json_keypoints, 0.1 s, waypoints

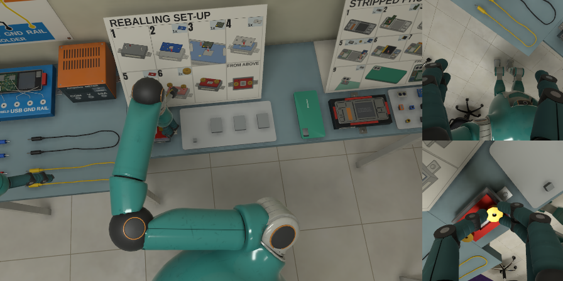R 505 -164 52, 1 1 -100, -94 -34 -1, 14, tips 0 -15 145, 12 15 146, -12 16 146. L 469 194 274, 0 0 -100, 0 -100 0, 126, tips 0 75 145, 12 -74 147, -12 -74 147. Base. Camera 162 -96 987, 23 -16 -96, -58 -81 0
{"right": {"points": [504.7, -164.3, 172.0, 521.2, -158.0, 52.2, 489.5, -169.3, 51.9], "thumb": [0.0, -15.3, 144.7], "index": [11.5, 14.7, 146.0], "middle": [-11.5, 16.2, 145.6]}, "left": {"points": [468.7, 194.0, 393.9, 468.7, 120.8, 273.9, 468.5, 266.9, 273.8], "thumb": [0.0, 75.1, 145.4], "index": [11.5, -74.1, 146.5], "middle": [-11.5, -74.1, 146.5]}, "base": [0.0, 0.0, 0.000]}

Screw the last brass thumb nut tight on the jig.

{"right": {"points": [503.8, -166.1, 172.1, 513.9, -170.7, 52.2, 496.9, -160.3, 52.0], "thumb": [0.0, 6.4, 133.9], "index": [11.5, -2.2, 139.0], "middle": [-11.5, -0.6, 138.8]}, "left": {"points": [468.5, 194.0, 393.9, 468.5, 120.9, 274.0, 468.4, 267.0, 273.9]}, "base": [0.0, -0.1, 0.000]}
